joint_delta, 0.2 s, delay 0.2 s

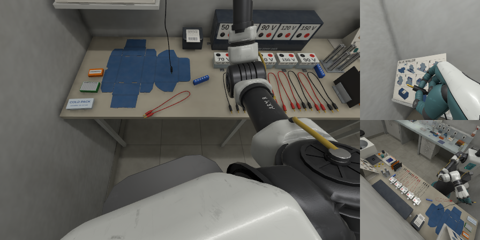R joints 59 23 86 -122 64 -149, 638 -140 514, 42 80 -43, 87 -22 44, 0, tips 19 36 106, 19 56 108, 6 46 62, -10 44 55, -23 42 51. Torso joints 343. Base. Head -20 60. Camera 72 -27 624, 43 -17 -89, -34 -94 1

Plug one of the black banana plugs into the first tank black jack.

R486494484500492485500t504528479i508472473m500500500r500500500l500500500 T543 B500500500
